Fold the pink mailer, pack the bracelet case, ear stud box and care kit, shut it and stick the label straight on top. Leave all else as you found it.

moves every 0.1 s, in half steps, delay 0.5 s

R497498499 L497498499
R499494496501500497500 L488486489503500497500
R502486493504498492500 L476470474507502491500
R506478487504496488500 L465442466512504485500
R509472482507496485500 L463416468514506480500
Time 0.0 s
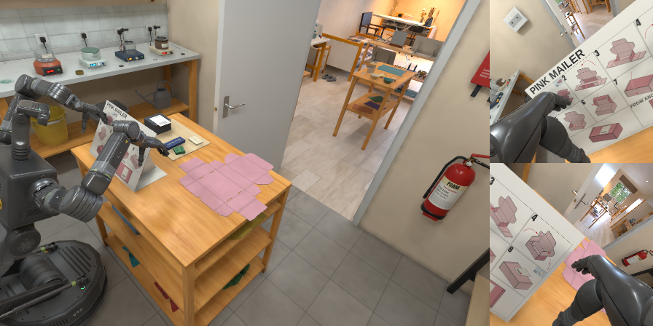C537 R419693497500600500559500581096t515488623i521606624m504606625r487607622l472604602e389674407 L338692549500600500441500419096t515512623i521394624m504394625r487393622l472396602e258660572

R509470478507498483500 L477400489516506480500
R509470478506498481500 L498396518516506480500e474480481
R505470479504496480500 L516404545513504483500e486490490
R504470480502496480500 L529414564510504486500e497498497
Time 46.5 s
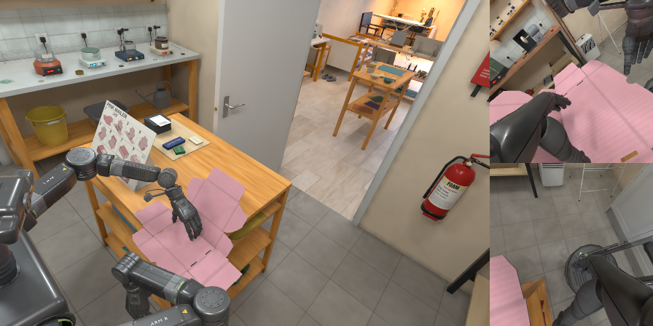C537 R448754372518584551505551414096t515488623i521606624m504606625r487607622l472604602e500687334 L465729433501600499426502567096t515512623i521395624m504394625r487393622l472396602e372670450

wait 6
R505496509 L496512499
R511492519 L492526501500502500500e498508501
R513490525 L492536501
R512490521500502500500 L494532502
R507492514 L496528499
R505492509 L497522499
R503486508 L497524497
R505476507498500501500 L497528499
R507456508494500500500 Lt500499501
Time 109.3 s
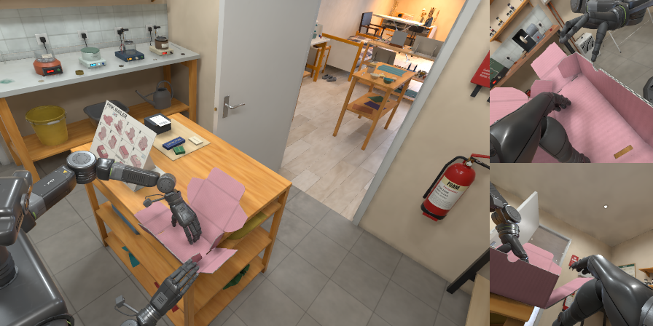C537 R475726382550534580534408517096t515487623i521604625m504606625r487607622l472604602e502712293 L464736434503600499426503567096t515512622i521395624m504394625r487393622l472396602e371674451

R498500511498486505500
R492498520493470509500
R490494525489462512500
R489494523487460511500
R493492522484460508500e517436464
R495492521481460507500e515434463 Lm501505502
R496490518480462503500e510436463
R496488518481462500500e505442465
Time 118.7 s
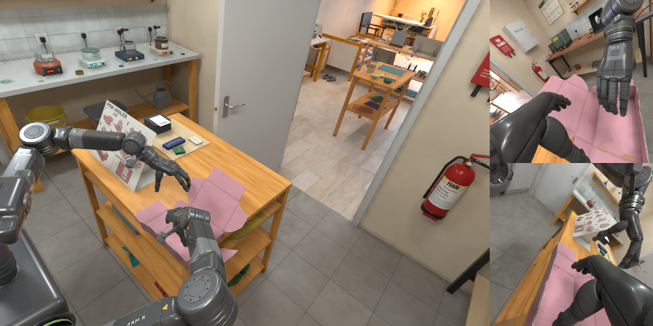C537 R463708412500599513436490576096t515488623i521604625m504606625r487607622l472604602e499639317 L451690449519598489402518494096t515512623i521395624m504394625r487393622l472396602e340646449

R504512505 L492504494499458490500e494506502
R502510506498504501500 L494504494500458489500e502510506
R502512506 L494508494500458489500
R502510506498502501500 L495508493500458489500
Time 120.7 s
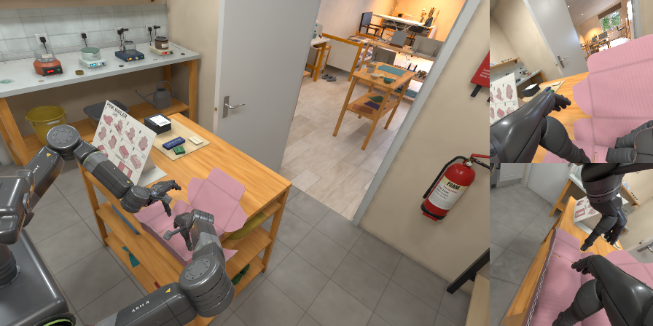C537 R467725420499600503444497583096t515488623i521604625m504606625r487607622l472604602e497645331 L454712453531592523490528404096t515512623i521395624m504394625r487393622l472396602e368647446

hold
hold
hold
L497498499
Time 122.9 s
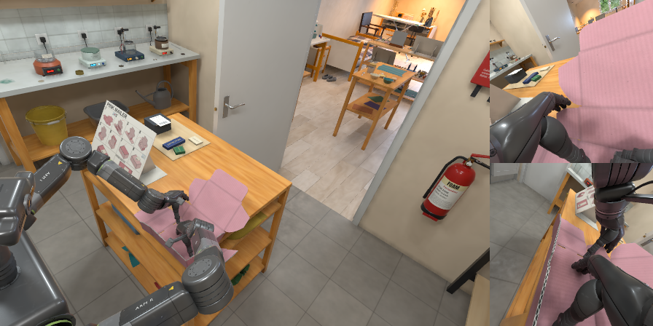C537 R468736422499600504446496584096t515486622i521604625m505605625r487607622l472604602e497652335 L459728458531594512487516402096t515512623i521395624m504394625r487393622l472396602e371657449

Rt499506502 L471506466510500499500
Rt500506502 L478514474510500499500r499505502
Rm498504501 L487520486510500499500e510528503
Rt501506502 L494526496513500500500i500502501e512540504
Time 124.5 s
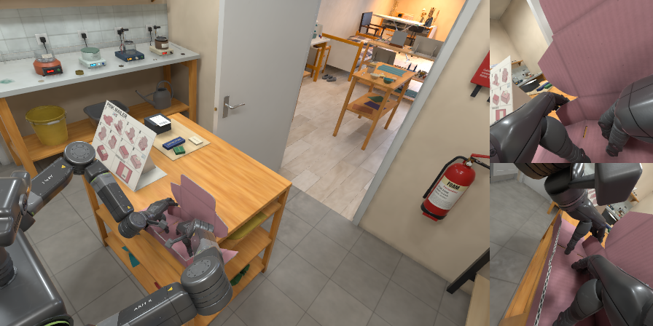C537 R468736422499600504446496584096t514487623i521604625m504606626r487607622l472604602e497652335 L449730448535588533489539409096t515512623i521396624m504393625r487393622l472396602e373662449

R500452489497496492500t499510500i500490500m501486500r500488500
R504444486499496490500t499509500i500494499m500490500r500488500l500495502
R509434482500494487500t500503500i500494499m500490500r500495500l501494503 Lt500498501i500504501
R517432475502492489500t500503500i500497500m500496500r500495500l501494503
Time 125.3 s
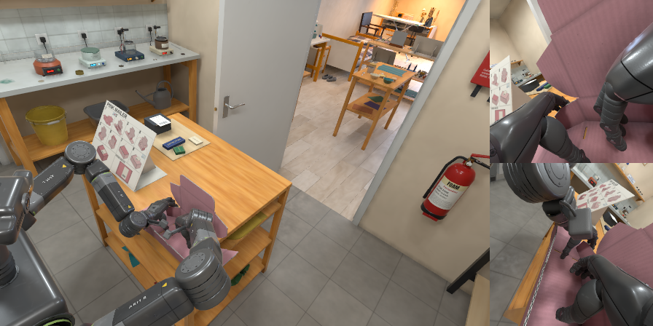C537 R469722419506600501444502583071t515505625i521590626m504592626r488590622l472595607e494641331 L449730448535588533488538408096t515514623i520402626m504393625r487393622l472396602e373662449

R568436434523482494500t500495500i500501500m500499500
R574448427525482498500 Li500505502
R580458425525482500500
R586470423527482503500 Li500504501
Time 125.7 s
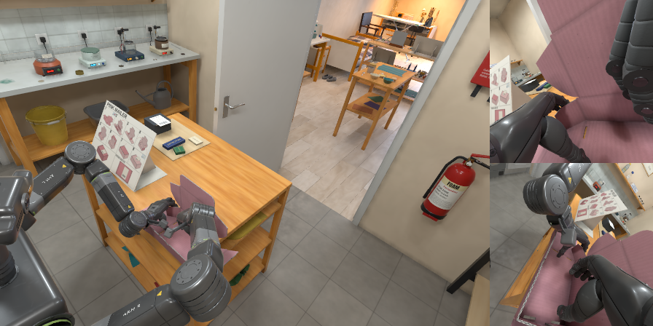C537 R475709412513599507437502578061t515511625i521586626m504588626r488588622l473588610e496635319 L449730448534588532488538408096t515513623i521403626m504393625r487393622l472396602e373662449

R588480425526482508500 Lt500497501i500502500
R591492426524484513500 Li500500499
R591508428520484516500 Li500496498
R588524431517486519500 Li501494498
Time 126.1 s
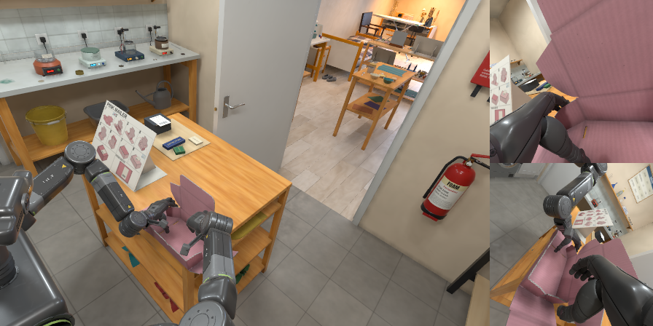C537 R489698399514596525428492569065t515507625i521587626m504587626r488588622l473588610e503642296 L449730448534588532488538408096t515513623i521402627m504393625r487393622l472396602e373662449

R584542437510488524500 Li501492497
R576560444503490527500 Li501491497
R560578460492492526500 Li501491497
R541592477483494525500 Li501492497
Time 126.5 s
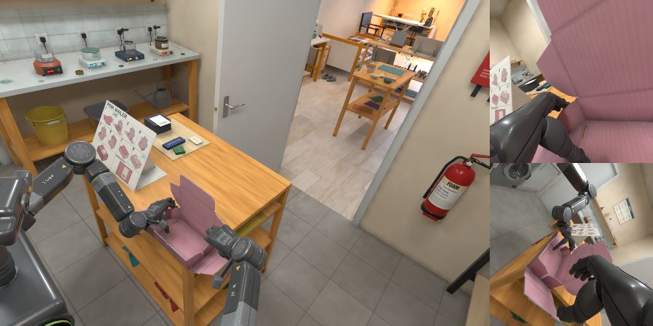C537 R506695385503591542422475558065t515507625i521587626m504587626r488588622l473588610e506657280 L450730448534588532488538408096t515512623i520405627m504393625r487393622l472396602e373662449

R519590493478496522500 Lt501499500i501493497
R505582502477500519500
R493568511477502514500e508514546 Lt501499500i500495498
R487552517481502511500
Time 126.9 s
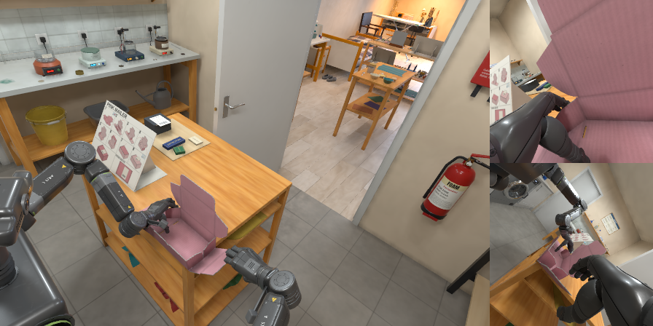C537 R521706374485588545424460551065t515507625i521587626m504587626r488588622l473588610e507667279 L450730448534588532488538408096t515511623i521398625m504393625r487393622l472396602e373662449

R473526526488500508500
R460496537497500510500 Lt501499501
R448474546509500514500
R448468546518502521500
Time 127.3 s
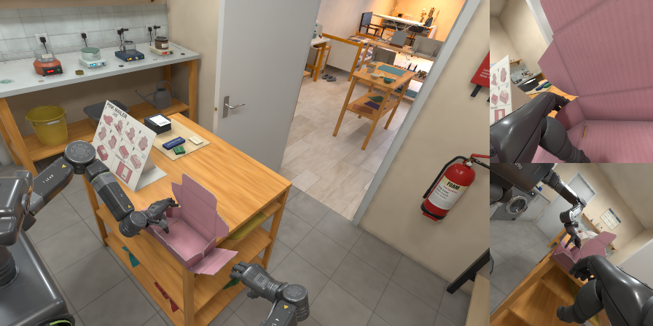C537 R523722373472590532429458556065t515507625i521587626m504587626r488588622l473588610e509672289 L450730448534589531488537408096t515512623i522394624m504393625r487393622l472396602e372662449

R449474543524502527500 Lt502500500i500499499
R448478544528502531500
R446482546528500531500 Li499500500
R443484550528500531500
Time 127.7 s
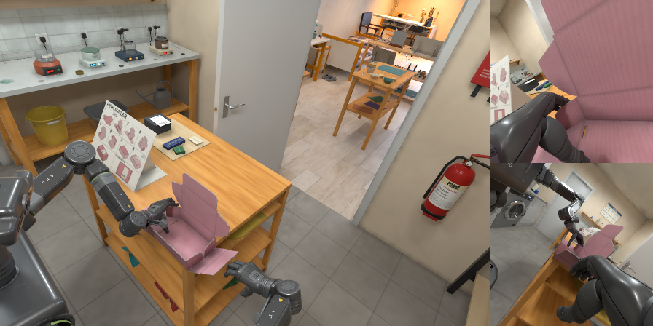C537 R516724379465589529432454557065t515507625i521587626m504587626r488588622l473588610e510673293 L450730448534589531488537408096t514512623i521392623m504393625r487393622l472396602e372662449

R443488550525500529500
R443492550521500524500e498530526
R445498549517500517500m500501500 Li500501500
R447502548
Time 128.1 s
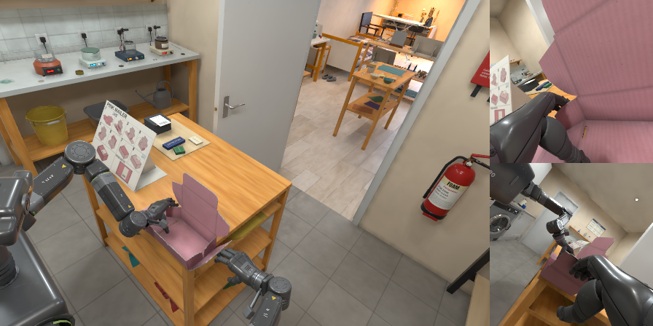C537 R505719388450575544444433549065t515507625i521587626m504587626r488588622l473588610e510678294 L450730448534589532488537408096t515512623i521394624m504393625r487393622l472396602e372662449

R449508543500500500500i500501500 Lt502499500
R454510539493500492500
R464512532486500484500t500502500i500499500m500499500r500499500l500501500 Li501499500
R474512522479500476500t500507500i500496500m500499500 Lt503498500
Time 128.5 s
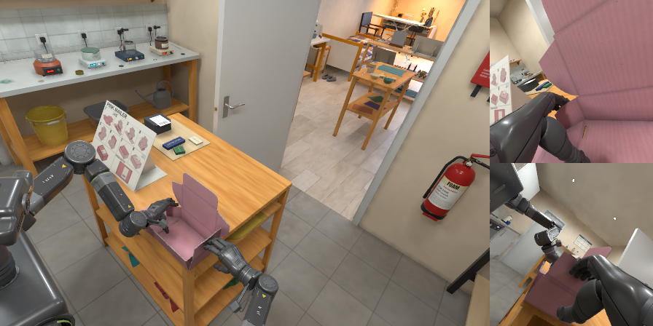C537 R494717398438558553456419538065t515507625i521586626m504587626r488588622l473588610e510684299 L450730448534589531488537408096t515512623i521393624m504393625r487393622l472396602e372662449

R482510515475500471500t501514499i500492500m500497500r500497500l500499500
R487510511472500469500t501523497i500487499m500494499 Lt503497500
R489510510472500468500t501517498m500493500r500496500l500497500 Lt503496501
R491510510472498468500t499492501i500501500m500499501l499500499
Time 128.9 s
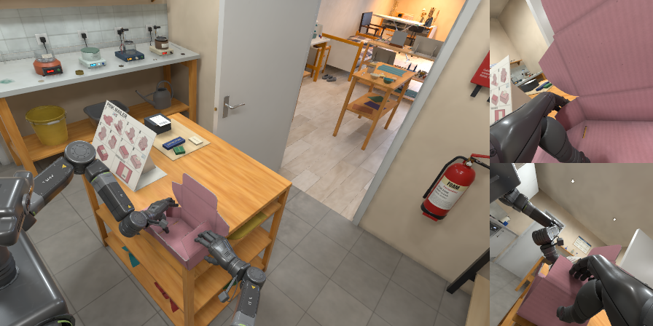C537 R486719405440562551453421540064t515507625i521587626m504586625r488588622l473588610e509684304 L450730448534588532488538408096t515513622i521395624m504393625r487393622l472396602e373662449

R491510512474494469500t499490501i500502500m500499501r500495500l499496499
R493514511474494469500t499490500l500497500e488438544
R496516508474494469500t500499500i500498500m500496500r500496500l500495500e485438541
R498518505474494467500t500503500i500497500m500495500 Li499502501
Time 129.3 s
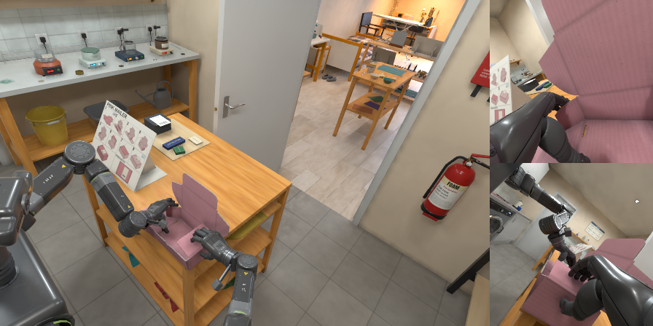C537 R484721406455580539439440552042t516522624i521578625m504580625r488585622l473586610e510675306 L449731448534589531488537408096t515511622i521393624m504393625r487393622l472396602e372662449

R501524504474492467500t501505500i500501500m501500500r500497500l500497500
R503528503475488466500t501507500i500497500m500499500r500495500l500496500
R504524501480490473500e482476540 Lt502497501
R504514501t500506499i500494499m500497499r500496500l500496500
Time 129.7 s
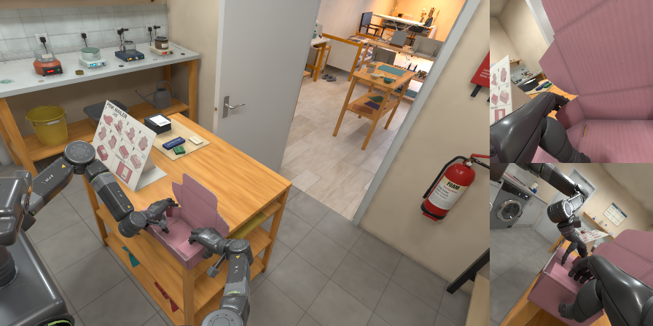C537 R483724408472593523427463558053t514512624i521580625m504580625r488580622l472582609e507663313 L449731448534589531488537408096t516511622i522393624m504393625r487393622l472396602e373662449

Rt500505499i500494500m500496500r500496500l500496500 Lt501497501
Rt499497500i500498500m500498500r500502500l500502500
hold
Rr500504500
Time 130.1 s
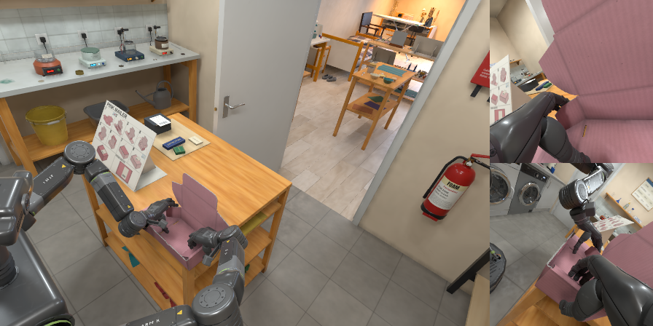C537 R484729407491599507418489557044t515519624i521578625m504578625r488575622l472577609e504655322 L449731448534589531488537408096t516511622i521394624m504393625r487393622l472396602e372662449

Rt500498500
Ri500498500
R502508499497498497500i500497500
R503516497495496493500i500499500r500499500 Lt500496501
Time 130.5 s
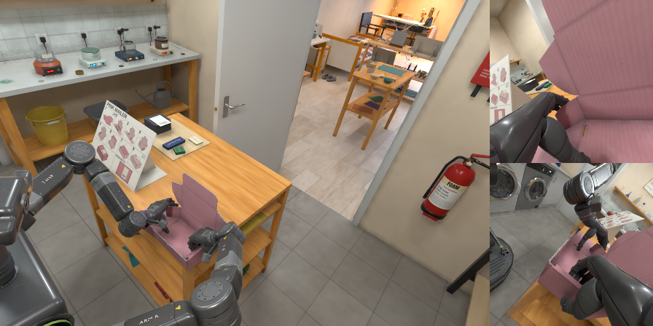C537 R484729407493600505418491556042t515520624i521577625m504576625r488575622l472577609e503655323 L449731448534589531488537408096t516512623i521394624m504393625r487393622l472396602e373662449

R507524495494496489500t500504500i500498500m500499500r500495500l500496500e498504511
R509526495494496489500t501508499i500496500m500498500e498508513
R507522495493498492500 Li500502500
Rt500497500i500497500m500499500r500503500l500503500
R505514496497500499500i500496500r500504500 L501516504506498500500t500497500
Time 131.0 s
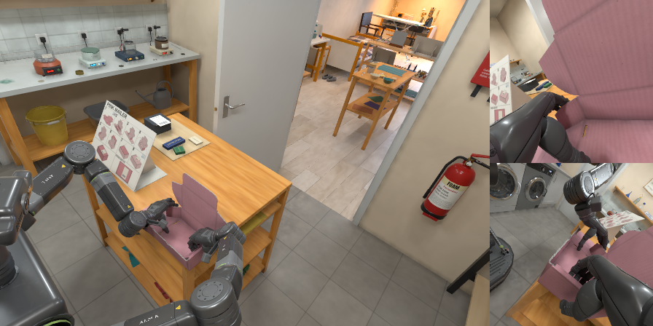C537 R484730407494600504417493556044t515518624i521577625m504576625r488577622l472578609e503655324 L449731448534589531488537408096t516511623i521394624m504393625r487393622l472396602e373662449

Rr500504500 Lt499497500
Ri500494500m500498501r500501500
Li501500500
Rt500502500i500498500m500499500r500497500l500498500 Li501502501
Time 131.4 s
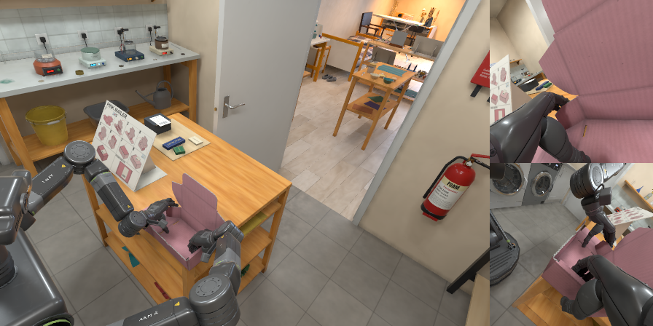C537 R485732407500600501416499554038t516525623i521578625m504576625r488573622l472574609e502655326 L449731448534589531488537408096t516511623i521395624m504393625r487393622l472396602e373662449

Rt500504501i500499500m500500499r500495500l500495500 Lt499497501i500504501
Ri500499500r500495500l500495500 Li500506502
R505508496t500504500i500499500r500499500l500495500 Lt498497501i499506502
Rt500505500i500499500m500500501l500495500 Li499506502
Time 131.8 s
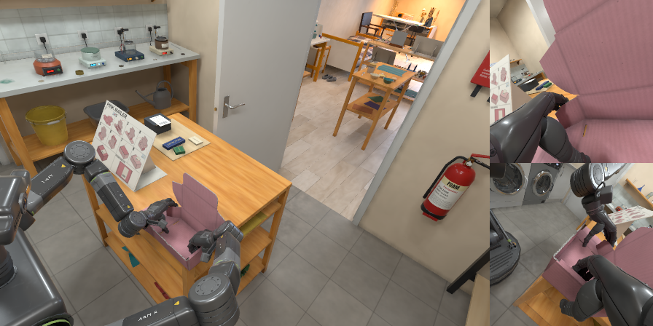C537 R485733407500600501416499554044t515519624i521579625m504577625r488577622l472578609e502656326 L449731447534589531488537408096t516511622i521395624m504393625r487393622l472396602e373662449

Rt500505500i500499500l501495500 Li499507502
Rt500504500i500499500l501495500 Lt498495501i500508502
Rt500505500i500499500m500499500l500495500
Rt500505500i500499500l500500499
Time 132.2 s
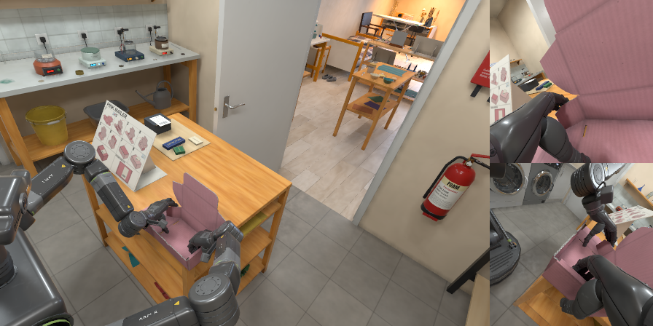C537 R485733407500600501416499554042t515522625i521580625m504578625r488574622l472573609e502656326 L449731448535588531488537408096t516512622i521398625m504393625r487393622l472396602e373662449

Ri500499500l500501500
Rt500504500i500499500r500499500
Rt500504500i500499500 Li500502500
Rt500504500m500499500
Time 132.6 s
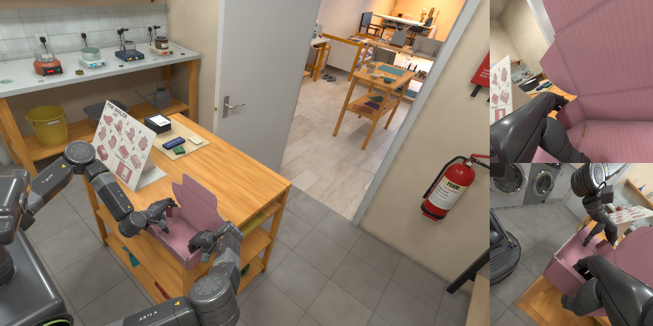C537 R485733406500600501416499554038t515528625i521582625m504579626r487575622l472567609e502656326 L449730448535588532488538408096t516512622i521403626m504393625r487393622l472396602e373662449

Rt500504499i500497500r500499500l500509500 Li500500499
Rt501516494i500490499m501494499r500497499 Li500499500
Rt503527488i500483498m501490498r500495499
Rt503530485i500481497m501489497r500494499 Li500501501
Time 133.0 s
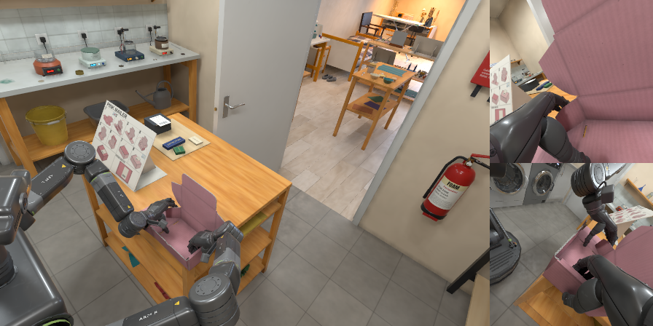C537 R485733406500600501416500554033t515533625i521582625m504580625r487575622l472568609e502656326 L449730448535588532488538408096t516511622i521404627m504393625r487393622l472396602e373662449

Ri499482497m500490498l500499500 Li500503501
Rt503527487r500495499
Li501504501
Ri500483497l500499500
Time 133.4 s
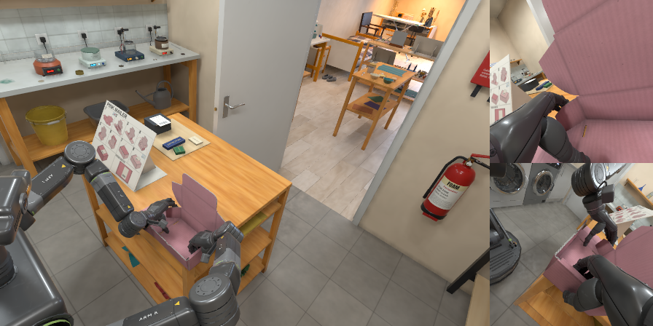C537 R486734406500600501416500554027t516537624i521580625m504578625r487575621l472577609e502656326 L449731448534589531488537408096t515511623i521401626m504393625r487393622l472396602e373662449

hold
hold
Rt503523489i500486498 Li500502500
Rt502519492i500488499m500493499r501496500
